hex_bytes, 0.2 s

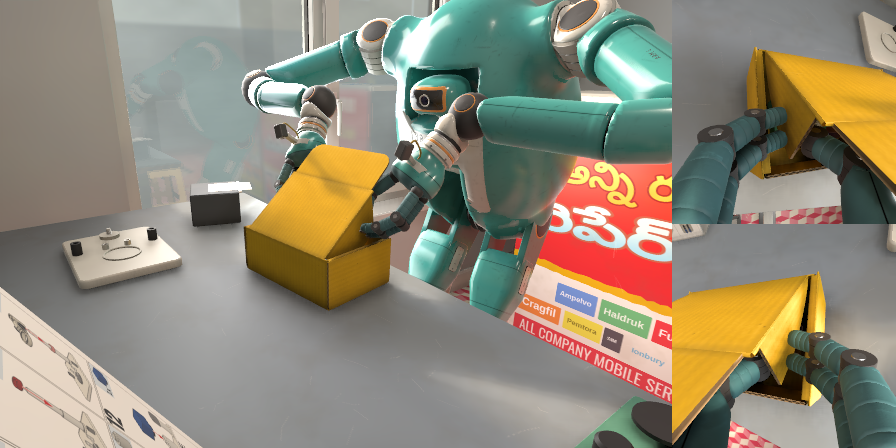R -78 235 817, -18 72 -67, -76 33 56, 3, tips 0 -10 146, 12 11 147, -12 9 147. L 52 237 685, -68 71 -18, -55 -33 77, 0, tips 0 13 145, 12 -5 146, -12 -4 145. Base. Camera 344, 0 32 95, 100 0 0

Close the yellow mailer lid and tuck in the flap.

800800800800800800E728007BF7FD8008467FD8008457FE800800800800800800FFF800800800800800800800800800800800800
